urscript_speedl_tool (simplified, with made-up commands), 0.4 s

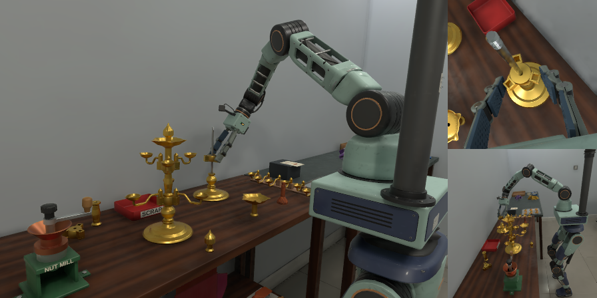R -22 246 1224, -51 83 -22, -41 0 91, 63. Base. Camera 413, 1 18 98, 100 -3 0

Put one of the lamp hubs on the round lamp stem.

speedl(in_tool([-0.062, 0.001, 0.090, 0.00, 0.00, 0.00]), a=5)
rq_move(155)
set_base([0.000, 0.000, 0.000])
